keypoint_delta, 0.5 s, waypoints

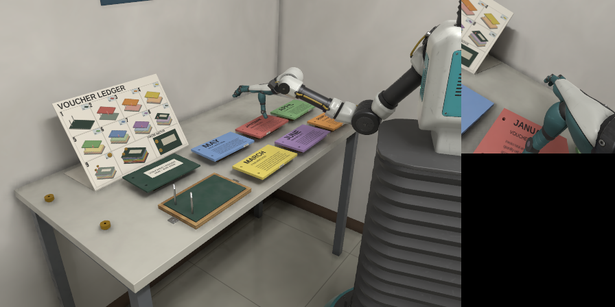R 62 546 1476, -39 92 7, -72 -35 59, 96, tips 15 -36 106, 21 130 107, 4 131 108, -13 131 104, -31 124 85. Base. Camera 651, -1 45 89, 100 2 0

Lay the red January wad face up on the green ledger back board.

R504472503573488484560547490t500500500i500501500m500500500r500499499l500501499
